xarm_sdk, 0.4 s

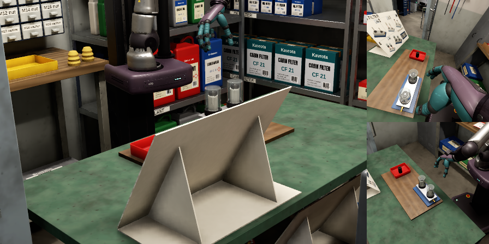R 470 63 257, 37 6 -93, 7 -100 -4, 85, tips 15 -3 124, 24 97 125, 7 97 125, -10 40 66, -22 39 59. Base. Camera 1926 -962 629, -81 49 -34, 53 85 -3
arm.set_servo_cartesian([469.8, 63.0, 256.6, -177.7, -21.8, 3.1])
arm.set_gripper_position(755)
arm.move_thumb(14.9, -3.4, 124.3)
arm.move_index(24.1, 96.9, 125.3)
arm.move_middle(6.6, 96.8, 125.4)
arm.move_ring(-9.8, 40.3, 65.8)
arm.move_little(-21.6, 39.3, 59.1)
base.move(0.0, 0.0, 0.0)

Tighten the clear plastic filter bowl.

finish()
